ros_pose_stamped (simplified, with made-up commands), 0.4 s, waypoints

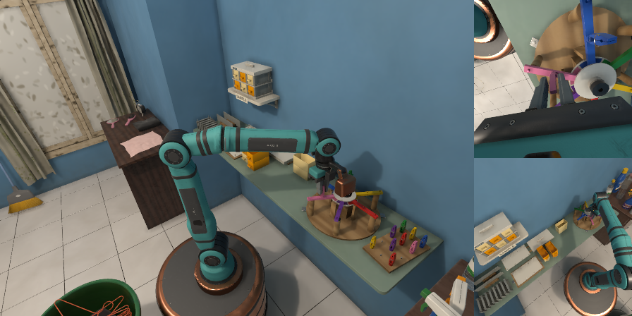R 562 71 991, 0 0 -100, 80 61 0, 19. Base. Camera 455 -783 1718, -22 81 -55, 98 19 -11
pose: {position: {x: 0.5618, y: 0.0707, z: 0.9911}, orientation: {x: 0.444, y: 0.896, z: 0.001, w: 0.002}}
gripper: {position: 0.0191}
base: {forward: 0.0000, left: 0.0000, turn_left: 0.000}

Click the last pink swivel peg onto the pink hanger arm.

pose: {position: {x: 0.5661, y: 0.0650, z: 1.0443}, orientation: {x: 0.444, y: 0.896, z: 0.001, w: 0.002}}
base: {forward: 0.0001, left: -0.0001, turn_left: 0.000}
